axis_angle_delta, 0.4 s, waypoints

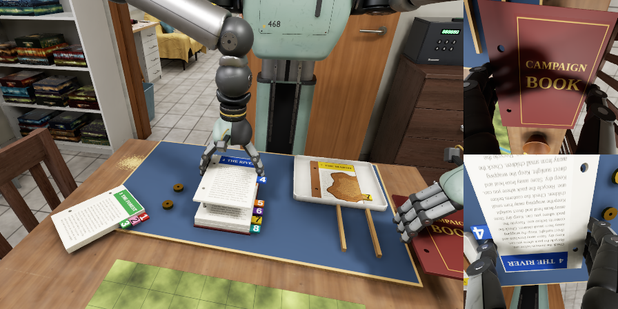R 454 -124 99, 0 -2 -100, -3 -100 2, 126, tips 0 -75 145, 23 69 146, 0 69 146, -23 70 146. L 615 294 120, 0 -4 -100, 4 100 -4, 126, tips 0 79 144, 23 -72 146, 0 -71 146, -23 -72 146. Base. Camera 1013 -24 506, -83 -15 -54, -17 99 -1

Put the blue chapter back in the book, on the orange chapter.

right position: 0.0 -0.2 -0.4; rotation: 0.96 -0.04 -0.29 0.3; gripper: 11.2; thumb: 0.0 1.5 0.5; index: 0.0 -0.9 0.2; middle: 0.0 -0.9 0.3; ring: 0.0 -0.8 0.2
left position: 0.0 -0.1 0.1; gripper: 11.7; thumb: 0.0 -2.0 0.7; index: 0.0 0.9 0.3; middle: 0.0 1.1 0.3; ring: 0.0 1.0 0.3
base: 0.0 0.0 0.0
